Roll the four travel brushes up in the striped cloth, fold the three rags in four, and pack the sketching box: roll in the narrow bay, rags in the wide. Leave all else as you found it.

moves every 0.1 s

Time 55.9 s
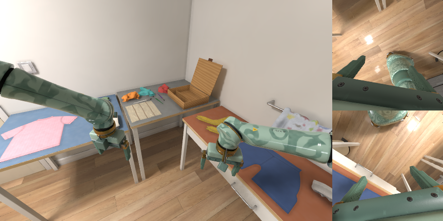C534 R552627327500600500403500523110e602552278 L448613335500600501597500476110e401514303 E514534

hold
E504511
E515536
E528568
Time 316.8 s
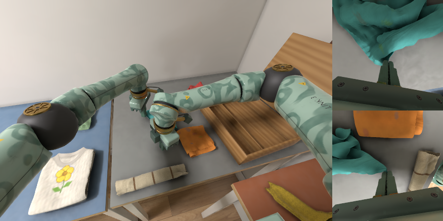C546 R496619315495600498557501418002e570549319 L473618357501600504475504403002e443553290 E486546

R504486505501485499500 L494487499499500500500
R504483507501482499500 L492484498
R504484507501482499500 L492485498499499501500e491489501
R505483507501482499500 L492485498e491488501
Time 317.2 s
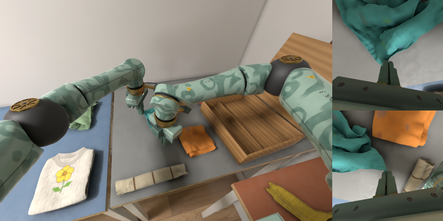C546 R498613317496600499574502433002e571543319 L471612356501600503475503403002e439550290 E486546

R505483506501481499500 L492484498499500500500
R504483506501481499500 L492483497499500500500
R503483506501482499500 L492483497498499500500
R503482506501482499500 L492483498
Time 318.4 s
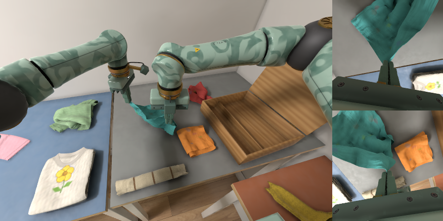C546 R502591325500600500600500507002e574525317 L460591353500600500481500402002e426538289 E486546

R503480506501482500500 L491480491499496500500
R503480505500482500500 L491480490499496500500
R503481505500481500500 L492480490500495500500
R502481505500481500500 L492480490500495500500e486483494
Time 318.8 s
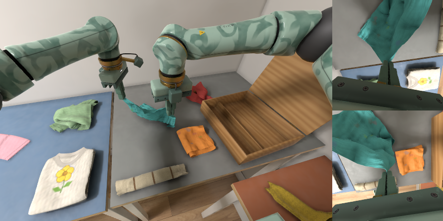C546 R503583328500600500594500533002e575519316 L456583349500600500487500401002e419533287 E486546

R501481505500482500500 L493480489500496500500
R501480504500482500500e499485495 L493480489499496500500
R500481504501481500500 L493481489499496500500
R499481504501481500500 L494482489499496500500
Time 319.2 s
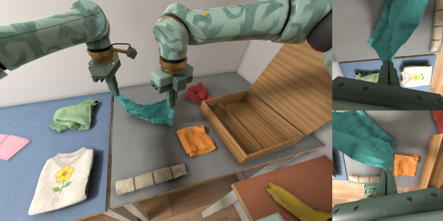C546 R504575330500600500582500557002e575514314 L454575345500600500493500400002e414526284 E486546

R499482504500482500500 L493481489500496500500
R499481504500482500500 L494481489500495500500
R499481504500482500500 L494480488500495500500
R499480503500482499500 L495480487500495500500
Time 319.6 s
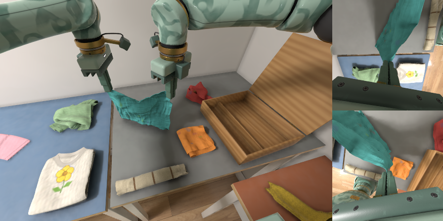C546 R503567332500600500565501576002e574509313 L451567340500600500500500400002e410520281 E486546

R499481503500482500500 L495481487499495500500
R499481504500482500500 L495481487499495500500
R499482504500482500500 L495482487500495500500
R499483503500482500500 L496483487500495500500
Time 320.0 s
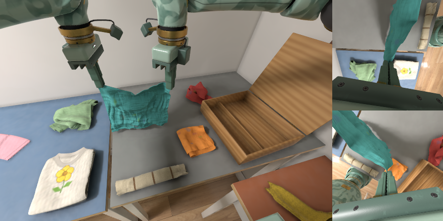C546 R503560333500600499543501590002e572505311 L449560335500600500507500400002e406515277 E486546

R499484502501482500500 L497484487500495500500
R500486501501482500500 L498485488500495500500
R500487501500482500500 L499487488499495500500
R499489501500484500500 L499488488499496500500
